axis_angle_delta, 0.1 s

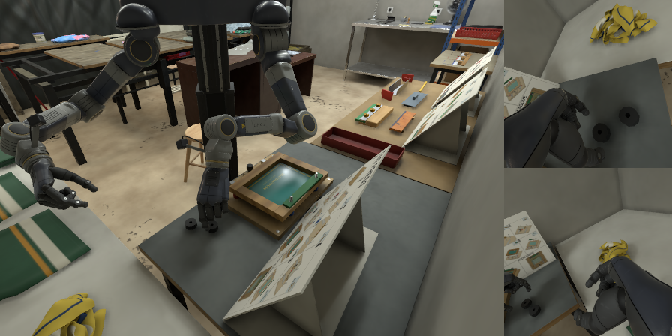R 511 -302 141, 0 82 -57, 100 0 0, 25, tips 15 19 124, 15 74 125, 7 44 74, -10 40 66, -22 39 60. L 522 -6 52, 0 0 -100, -97 23 0, 38, tips 15 -10 124, 15 -83 126, 6 -43 75, -10 -40 66, -21 -39 59. Base. Camera 1029 70 561, -82 6 -58, 8 100 -1

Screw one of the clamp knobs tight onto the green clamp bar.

right position: 0.0 0.0 0.0; gripper: 2.5; thumb: 0.0 0.0 0.0; index: 0.0 0.0 0.0; middle: 0.0 0.0 0.0; ring: 0.0 0.0 0.0; little: 0.0 0.0 0.0
left position: -0.1 0.0 -0.3; gripper: 3.6; thumb: 0.0 -0.3 0.0; index: 0.0 0.2 0.0; middle: 0.0 0.0 0.0; ring: 0.1 0.0 0.0; little: 0.0 0.0 0.0
base: 0.0 0.0 0.0
